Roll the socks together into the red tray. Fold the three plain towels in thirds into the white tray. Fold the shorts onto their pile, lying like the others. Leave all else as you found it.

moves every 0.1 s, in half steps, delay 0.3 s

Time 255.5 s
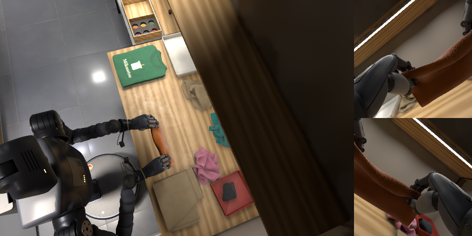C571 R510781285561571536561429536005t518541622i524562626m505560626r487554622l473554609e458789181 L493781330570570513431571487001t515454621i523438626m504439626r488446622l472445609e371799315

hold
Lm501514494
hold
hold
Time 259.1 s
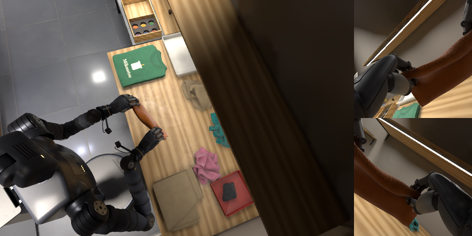C571 R497763317546571554546429554005t520541622i524562626m505560626r487553622l473554609e486784209 L467764354561571535439571465000t514454621i524439626m504439626r488446622l472445609e361798322

R498498501 Li496526489 B500500583
B500500585
R500500500i495473488 B500500585
Rr500499500 Lt508469481 B500500585
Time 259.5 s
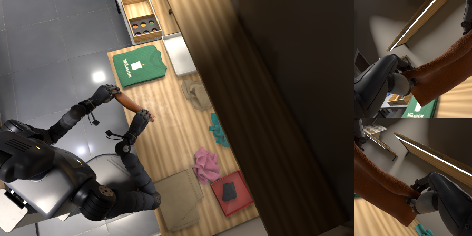C571 R476763343530571564530429564004t521541622i524562626m505559626r487553622l473554609e493784233 L437764371550571550450571450000t514454621i524439626m504439626r488446622l472445609e345798314

Li499527488 B500500584
B500500583
B500500580
Lr500502499 B500500577
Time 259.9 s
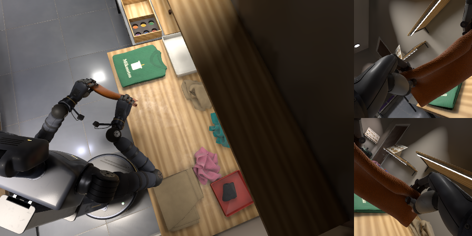C571 R450763363513571570513429569004t522541622i524562626m505559626r487552622l473554609e495784260 L405764380536571561464571439000t512454621i521439626m504439626r488446622l472445609e331798301

B500500573
B500500569
B500500565
B500500560
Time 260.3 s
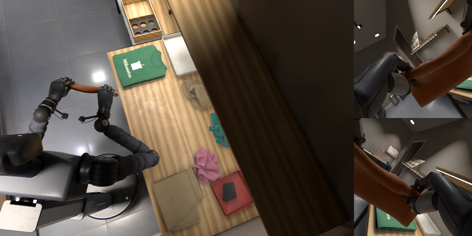C571 R422764374497571571496429570004t523541622i524562626m505558625r487552622l473554609e490784286 L375764380521571568480571432000t512454621i520439626m504439626r487446622l472445609e321798286

B500500554
R503500500 L502500499 B500500548
B500500541
R504500499 B500500534
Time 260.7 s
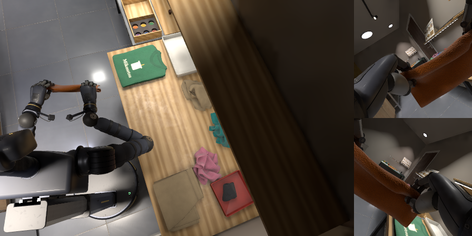C571 R398763378483571569483429568004t524541622i524562626m505558625r487552622l473554609e481784305 L351764375507571570493571430000t511454621i520439626m504439626r487445622l472445609e315798271

B500500527
B500500521
L500498500 B500500513
R503498500 L501498502 B500500506
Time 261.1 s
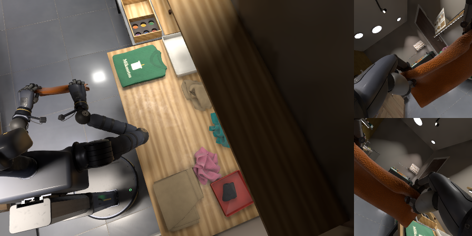C571 R384764378475570566475429566003t524541622i524562626m505557625r487552622l473554609e474784316 L337764370499571571501571429000t511454621i520439626m504439626r487445622l472445609e314798262

B505500501
R503500500 B513500499
B524500499
B534500499
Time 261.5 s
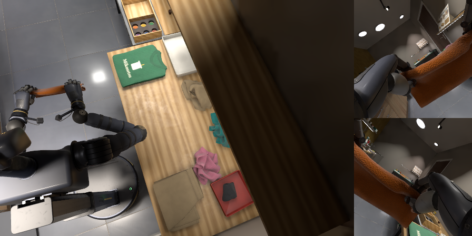C571 R380763378473570566473429565003t524541622i524562626m505557625r487552622l473554609e471784320 L333764368497571571504571429000t511454621i520439626m504438626r487445622l472445609e313798259

B544500499
B552500499
B558500499
B562500499
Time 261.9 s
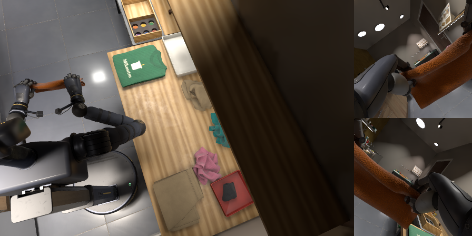C571 R377763389473570566473429565003t524541622i524562626m505557625r487552622l473554609e469784328 L330763379497571571503571429000t511454621i520439626m504438626r487445622l472445609e311798268

B566500499
B568500499
B568500499
B567500499
